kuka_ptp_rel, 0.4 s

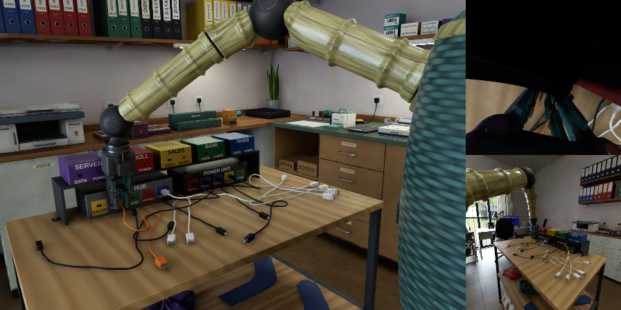R joints 119 4 27 72 -41 -49 57, 934 -55 52, 14 -5 -99, -35 -94 0, 17. Torso joints 608. Base. Camera 132 565 398, 54 -81 -23, -84 -55 -2

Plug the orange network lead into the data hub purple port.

PTP_REL {A1 0.14, A2 0.06, A3 0.07, A4 0.17, A5 0.15, A6 -0.15, A7 0.03}
GRIP(31.8)
